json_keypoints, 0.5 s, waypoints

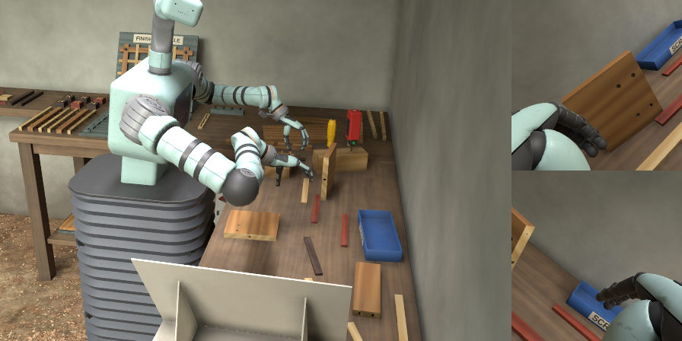R 439 16 144, 26 25 -93, 96 5 28, 81, tips 13 -11 103, 18 88 104, 3 90 105. L 418 316 131, 10 -21 -97, -99 10 -12, 30, tips 13 -19 105, 17 -60 105, 3 -62 105. Base. Camera 549 -1581 893, -13 90 -41, 99 15 2
{"right": {"points": [408.0, -14.2, 256.3, 390.8, 13.3, 130.3, 487.2, 18.6, 158.4], "thumb": [12.8, -10.7, 103.2], "index": [17.9, 88.5, 104.5], "middle": [3.4, 89.6, 105.2]}, "left": {"points": [405.9, 340.9, 248.2, 393.4, 318.5, 128.3, 442.6, 313.5, 134.5], "thumb": [12.5, -18.5, 104.7], "index": [17.4, -59.8, 105.5], "middle": [3.5, -62.0, 105.2]}, "base": [0.0, 0.0, 0.000]}

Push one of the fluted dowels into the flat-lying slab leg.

{"right": {"points": [408.0, -13.8, 256.4, 390.7, 13.5, 130.3, 487.1, 18.8, 158.4], "thumb": [12.6, -10.3, 103.3], "index": [18.4, 89.3, 104.5], "middle": [3.4, 89.6, 105.3]}, "left": {"points": [399.5, 379.0, 238.9, 390.9, 369.3, 118.6, 419.4, 354.7, 122.0], "thumb": [12.6, -23.4, 104.7], "index": [17.4, -54.7, 105.5], "middle": [3.5, -54.2, 105.3]}, "base": [0.0, -0.1, 0.000]}
